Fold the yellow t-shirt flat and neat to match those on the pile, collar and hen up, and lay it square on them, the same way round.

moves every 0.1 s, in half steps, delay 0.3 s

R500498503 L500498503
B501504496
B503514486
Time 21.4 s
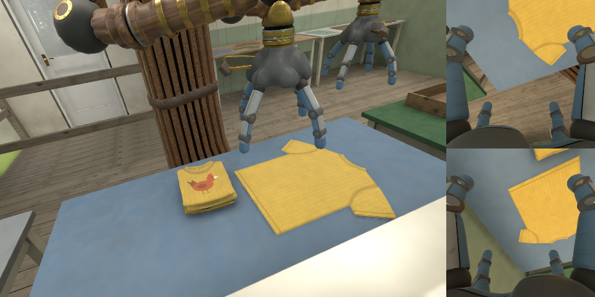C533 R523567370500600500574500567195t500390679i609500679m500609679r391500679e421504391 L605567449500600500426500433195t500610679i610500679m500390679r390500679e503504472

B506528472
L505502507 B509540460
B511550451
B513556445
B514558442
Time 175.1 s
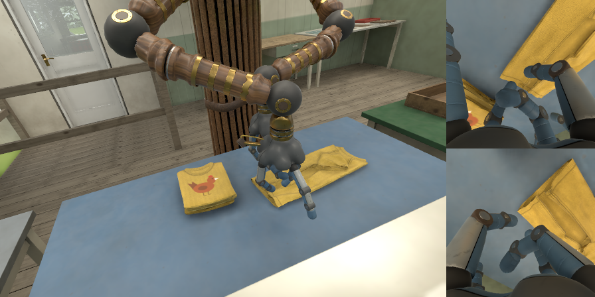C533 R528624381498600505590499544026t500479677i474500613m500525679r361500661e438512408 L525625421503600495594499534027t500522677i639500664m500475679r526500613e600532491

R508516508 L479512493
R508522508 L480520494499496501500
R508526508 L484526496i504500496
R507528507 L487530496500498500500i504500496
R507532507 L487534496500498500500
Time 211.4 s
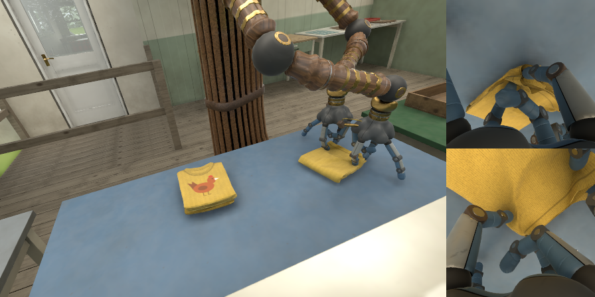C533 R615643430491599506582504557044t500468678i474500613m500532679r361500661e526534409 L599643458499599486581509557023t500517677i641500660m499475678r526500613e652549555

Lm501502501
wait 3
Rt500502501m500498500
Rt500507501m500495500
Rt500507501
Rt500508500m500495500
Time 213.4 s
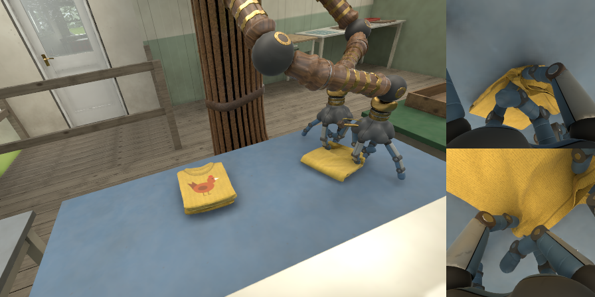C533 R615643430491599506582504557019t500483677i474500613m501521679r361500661e526534409 L599643458499599486581509557017t500517677i641500660m499481678r526500613e652549555

Lt500491498m501505499
Lt500491497m501505500
hold
Lt500494497m500506499
Lm500507498
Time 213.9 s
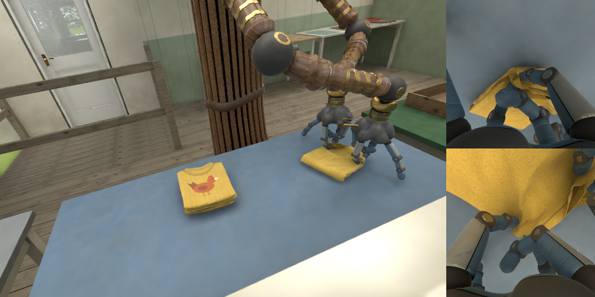C533 R615643430491599506582504557019t500483677i474500613m501521679r361500661e526534409 L599643458499599486581509557005t500509678i641500660m500484679r526500613e652548555

Lm501508497
hold
Lm501509496
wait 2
Rt500505500m499496500
Rt500506501m499495500
Rt500507500
Rt500510498m500495500
Rt500510496
Rt500509496m500494499
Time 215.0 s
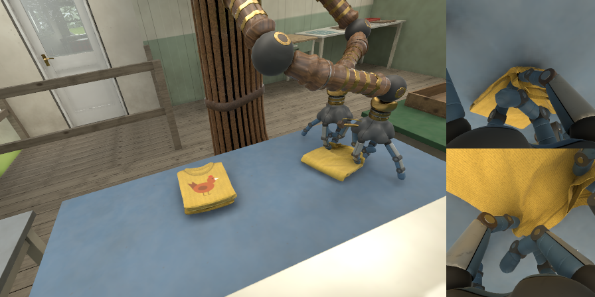C533 R615643430491599506582504557014t500486678i474500613m500519680r361500661e526534409 L598643458498599486581509557003t500509678i641500660m499486680r526500613e652548555

Rm500492498
Rm499492497
Rm499491496
Rm499490496
hold
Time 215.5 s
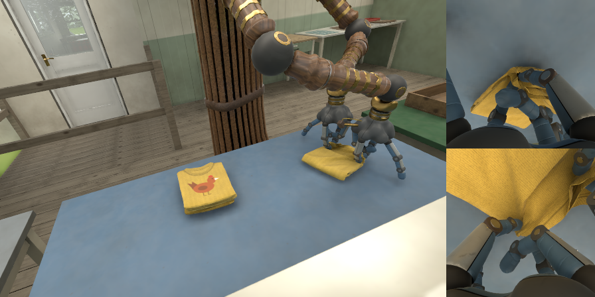C533 R616643430492599506582503557006t500491678i474500613m501517681r361500661e526534409 L599643458498599486581509557003t500509678i641500660m499486680r526500613e652548555

hold
Rm499490495
hold
R497502500 L501504501
R497496500 L500498503
R496490499 L499492501
R494484500 L497486500m500509496
R494478500 L496480499
R494476500m500490495 L496476499
R496476499 L496476499
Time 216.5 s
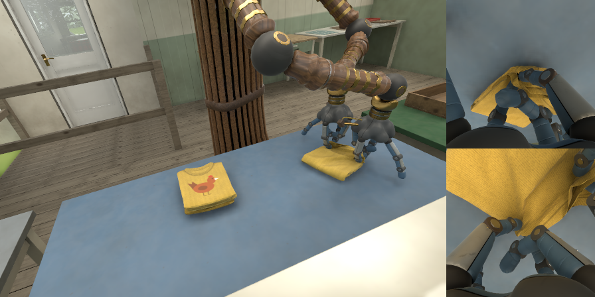C533 R615641430491599506582504557005t500492678i474500613m500516681r361500661e525533409 L599642458499599487581509557003t500509678i641500660m500486680r526500613e652548555

R496478499 L494478500
R497480500 L496480501
R499482501 L497484500
R497486500e508488494 L497488500
Re508492497
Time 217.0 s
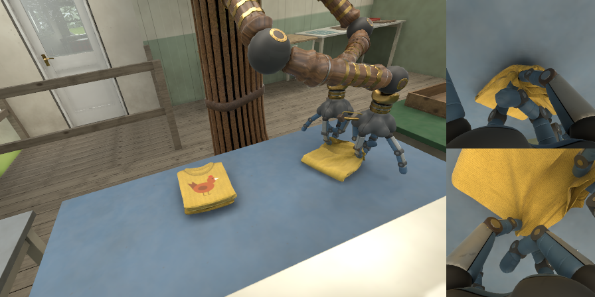C533 R614635429492599506582504557004t500492678i474500613m500516681r361500661e523531406 L598635458499599487581508557003t500509678i641500660m500486680r526500613e653547553

hold
hold
hold
hold
hold
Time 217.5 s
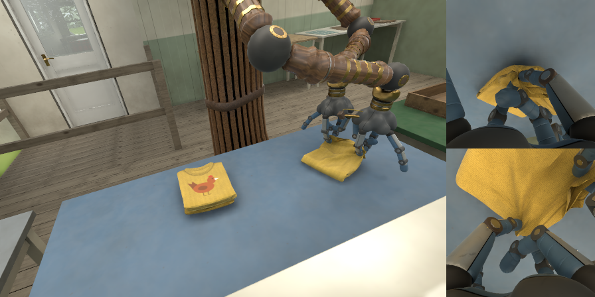C533 R614633429491599506582504557004t500492678i474500613m500516681r361500661e523530405 L597634457499599487581508557003t500509678i641500660m500486680r526500613e653546553

R501500504
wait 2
R499498501
hold
R499496501 L499496501
R493486499 L494486497
R487474496500502500500 L489474494500502497500
R484468493501504499500 L483468492501504496500
R483468492 L482470490501504496500
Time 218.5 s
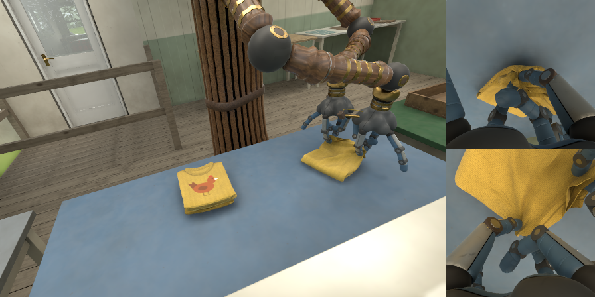C533 R614633429491599506582504557004t500492678i474500613m500516681r361500661e522529405 L597633457499599487581508557003t500509678i641500660m500486680r526500613e653546553

R483468492503502500500 L480470489501502496500
R483468489503504500500 L482470490501502496500e499486465
R483470489 L482470490503504497500
R482472490500502500500 L482472490503504497500
R480472492501502499500 L479474490501502496500
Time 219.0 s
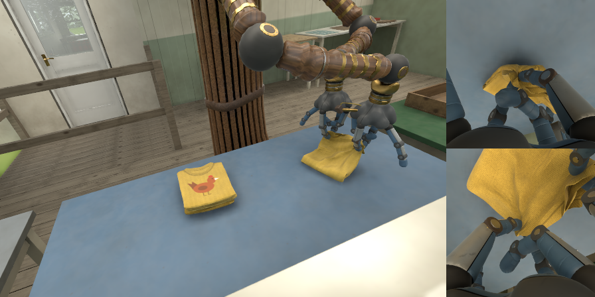C533 R610625427492599507584502555004t500492678i474500613m500516681r361500661e516527401 L593625454502599488583505555003t500509678i641500660m500486680r526500613e653544545

R479472490e482484487 L480474489
R480474489 L479472487
R480474486 L479474487
R480476489 L477476486501500499500
R477476489503500500500 L477476486
